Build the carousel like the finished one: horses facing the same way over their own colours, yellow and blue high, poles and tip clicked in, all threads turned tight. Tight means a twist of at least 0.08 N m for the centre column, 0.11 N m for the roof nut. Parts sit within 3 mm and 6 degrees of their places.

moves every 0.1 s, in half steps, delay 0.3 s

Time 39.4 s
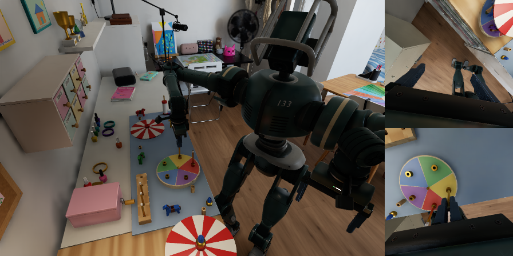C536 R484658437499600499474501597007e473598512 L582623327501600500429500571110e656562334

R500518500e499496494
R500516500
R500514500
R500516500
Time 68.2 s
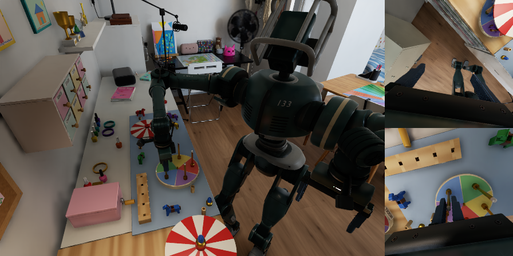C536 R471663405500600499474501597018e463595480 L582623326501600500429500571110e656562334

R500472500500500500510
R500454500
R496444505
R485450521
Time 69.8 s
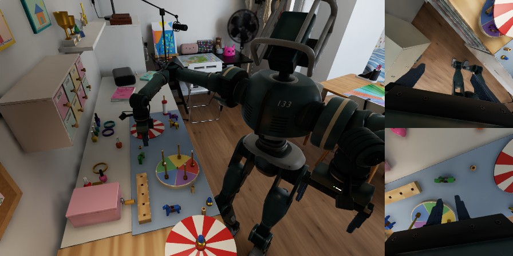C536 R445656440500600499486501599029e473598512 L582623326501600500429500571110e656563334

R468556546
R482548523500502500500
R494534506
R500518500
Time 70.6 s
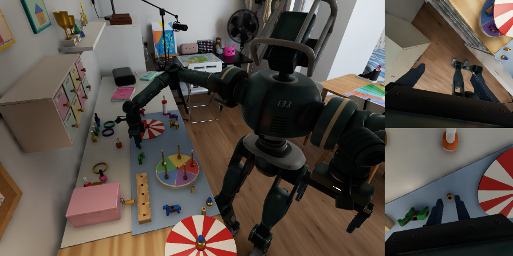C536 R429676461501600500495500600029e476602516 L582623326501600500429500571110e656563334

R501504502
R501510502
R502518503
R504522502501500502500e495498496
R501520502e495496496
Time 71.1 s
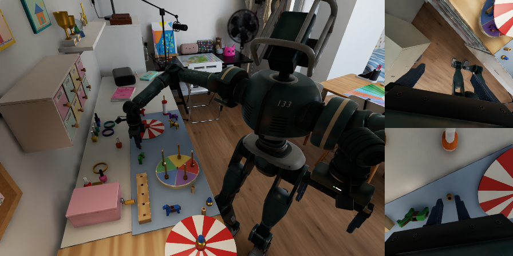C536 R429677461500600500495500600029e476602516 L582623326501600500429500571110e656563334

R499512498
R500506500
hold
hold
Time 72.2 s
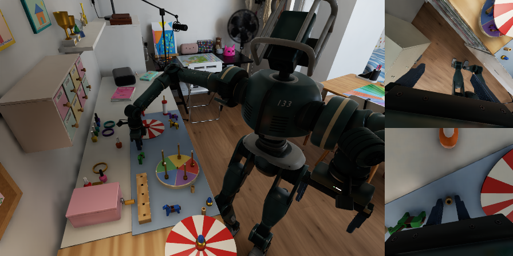C536 R429682461500600500495500600029e475601516 L582623326501600500429500571110e656562334

hold
hold
R502488499
R504474495
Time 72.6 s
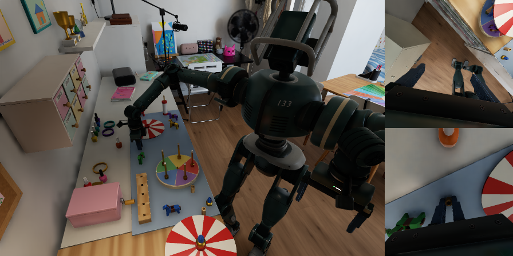C536 R429683461500600500495500600016e475602515 L582623326501600500429500571110e656562334

R517456482
R534442467
R546434453
R555434445500500500500
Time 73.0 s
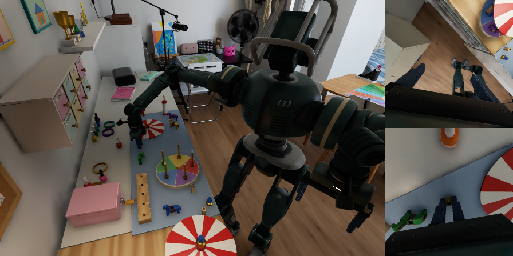C536 R430679460500600500495500600016e476601516 L582623327501600500429500571110e656562334

R559436440
R561438439
R562442438
R565446434e483476468
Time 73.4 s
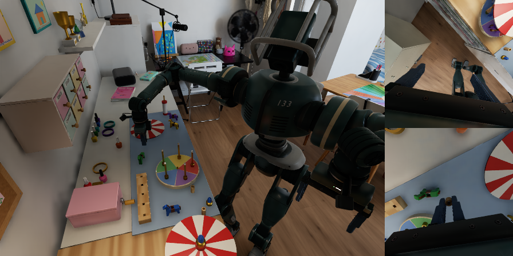C536 R441665450500600500495500600016e476600517 L582623326501600500429500571110e656562334

R565450434498500501500
R562456438
R554474447
R542494457
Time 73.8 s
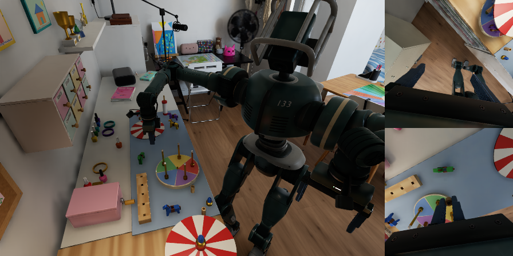C536 R455652436499600499495500600016e473596511 L582623326501600500429500571110e656563334

R524512478
R509522492
R500518500
hold
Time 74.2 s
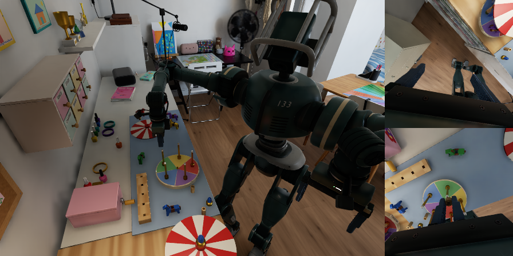C536 R465648427499600499495501600016e469593502 L582623326501600500429500571110e656563334

hold
hold
hold
R499506498
R498512497
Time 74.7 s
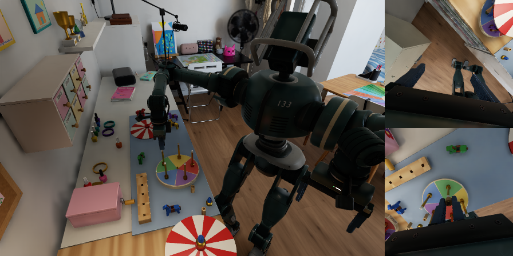C536 R466651426499600499495501600016e469593502 L582623326501600500429500571110e656563334

R498516497
R500520500
R500530500
R500538500
R500550500
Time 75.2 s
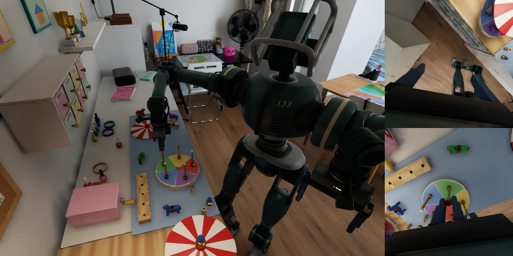C536 R466652425499600499495501600016e468594501 L582623326501600500429500571110e656563334

R500560500e497510495
R500560500e496508490
R500552500
R500536500
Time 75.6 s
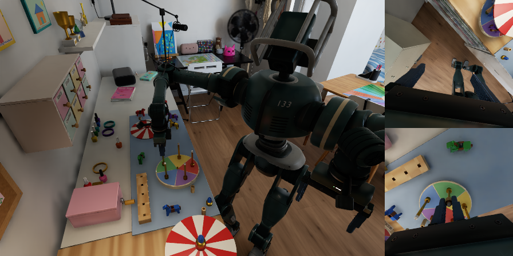C536 R466660425499600499495501600016e468596500 L582623326501600500429500571110e656563334

R500522500
R500510500
hold
hold
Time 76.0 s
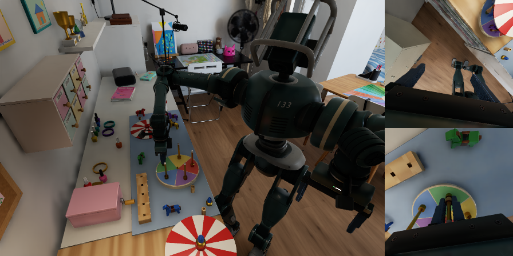C536 R466672425499600499495501600016e467598499 L582623326501600500429500571110e656563334

R500500500500500500513
hold
hold
hold
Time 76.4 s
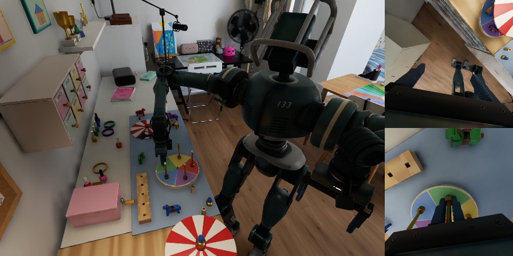C536 R466674425499600499495501600016e467599498 L582623326501600500429500571110e656563334

R500498500
R500486500
R500470500
R499444498
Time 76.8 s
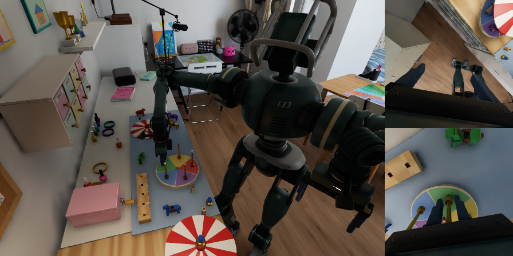C536 R466674425499600499495501600029e467599498 L582623326501600500429500571110e656563334

R499422498500500500506
R500414500
R503418498
R514436484500506500500
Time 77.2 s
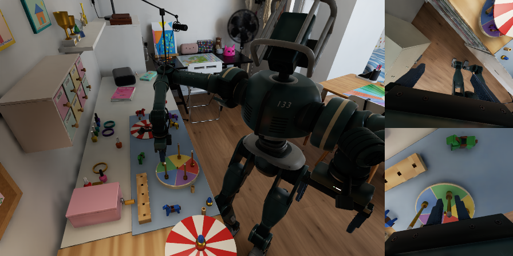C536 R466667425499600499495501600029e467597500 L582623326501600500429500571110e656563334

R528454469500512500500e491476470
R540470458502520499500e488470458
R544480454502530499500e487476449
R548488451500536500500e488484444
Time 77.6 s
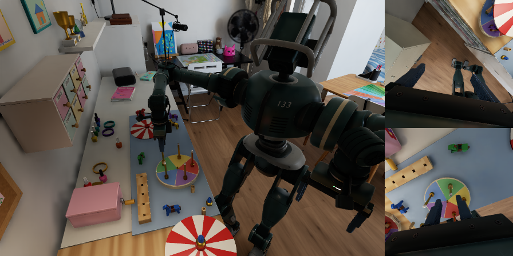C536 R468649423499600498498502600035e468593500 L582623327501600500429500571110e656563334

R549494450500536500500e491484440
R551500449500538500500
R550506448500538500500
R548512449500538500500
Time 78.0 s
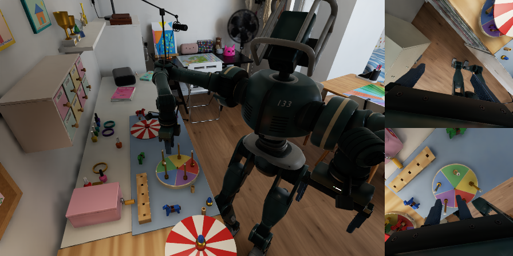C536 R476645414499600499517501599035e465588489 L582623326501600500429500571110e656562334

R546520453499538498500
R545530455499538498500
R540538458500538500500
R534548464500538500500e504508446
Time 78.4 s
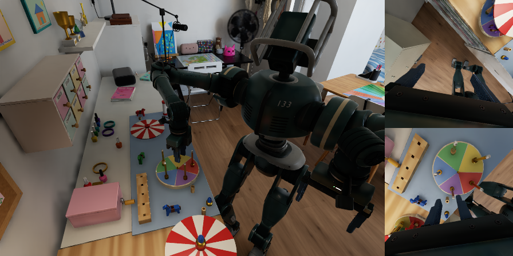C536 R489647402499600500547501588035e464585475 L582623326501600500429500571110e656563334

R528558473500534500500
R519574481500526500500
R511586488500520500500
R506584494
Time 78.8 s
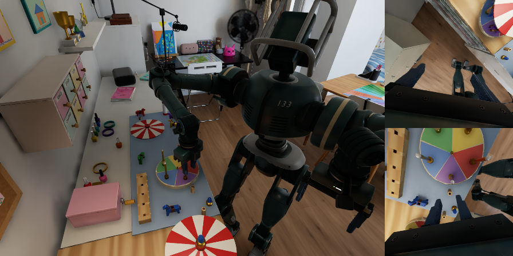C536 R497656394500600500570500572035e465587462 L582623326501600500429500571110e656563334

R503572501
R501552502
R500534500
R500518500
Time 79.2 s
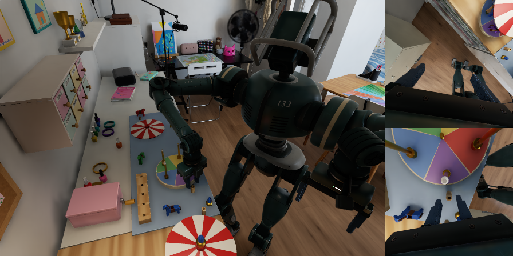C536 R499673391500600500578500563035e465595455 L582623326501600500429500571110e656563334

hold
hold
hold
hold
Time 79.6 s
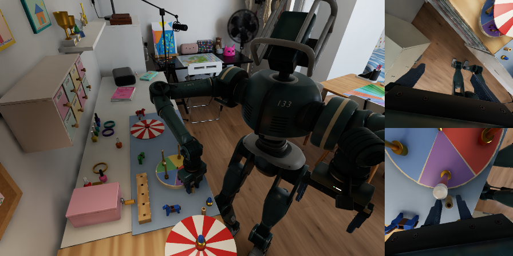C536 R499680391500600500578500563035e465600453 L582623326501600500429500571110e656563334

R500502500500502500500
R500504500500502500466
R500504500
hold
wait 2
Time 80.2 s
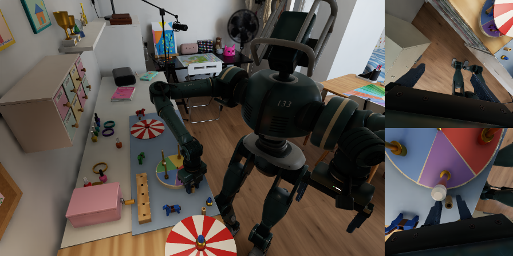C536 R499680391500600500578500563033e465600453 L582623326501600500429500571110e656563334

hold
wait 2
R500490500e500486500
R500474500
R498452501
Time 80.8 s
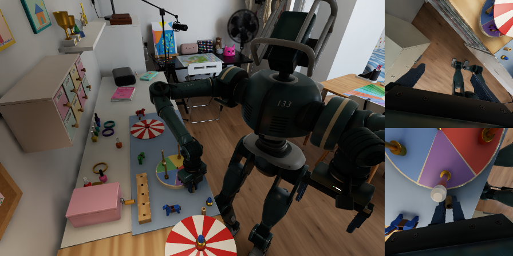C536 R499680391500600500578500563016e465600453 L582623326501600500429500571110e656563334

R494434501
R487418506
R480408510499500498500
R469408515
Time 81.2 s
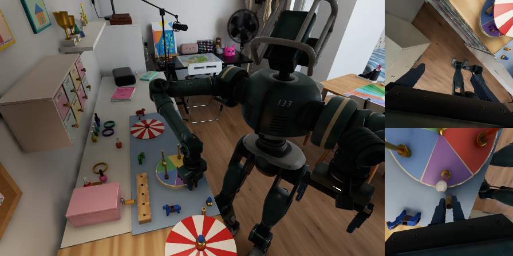C536 R499675391500600500578500562016e465596454 L582623326501600500429500571110e656562334

R457416522500500500500
R444428528
R431442533
R424462538498500501500e502492560
